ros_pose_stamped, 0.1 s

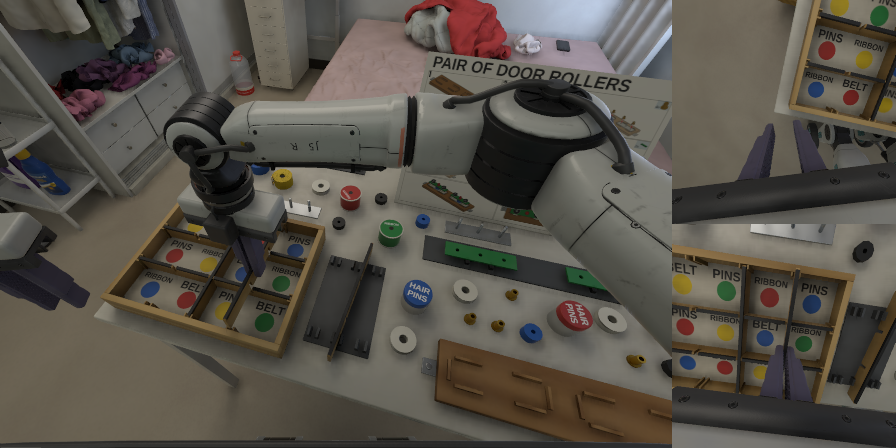R 398 137 65, -4 1 -100, -27 -96 0, 4. L 329 401 92, 0 0 -100, 9 -100 0, 30. Base. Head 0 52. Camera 145 0 506, 62 0 -79, 0 -100 0
right_pose: {position: {x: 0.3984, y: 0.1368, z: 0.0649}, orientation: {x: -0.991, y: 0.135, z: 0.019, w: 0.003}}
right_gripper: {position: 0.0043}
left_pose: {position: {x: 0.3287, y: 0.4010, z: 0.0925}, orientation: {x: 0.999, y: 0.047, z: 0.000, w: 0.001}}
left_gripper: {position: 0.0303}
base: {forward: 0.0000, left: 0.0000, turn_left: 0.000}
head: {pan: 0.001, tilt: 0.907}

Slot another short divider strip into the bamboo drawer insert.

right_pose: {position: {x: 0.3981, y: 0.1369, z: 0.0549}, orientation: {x: -0.991, y: 0.135, z: 0.005, w: 0.001}}
right_gripper: {position: 0.0000}
left_pose: {position: {x: 0.3288, y: 0.4010, z: 0.0923}, orientation: {x: 0.999, y: 0.047, z: 0.000, w: 0.001}}
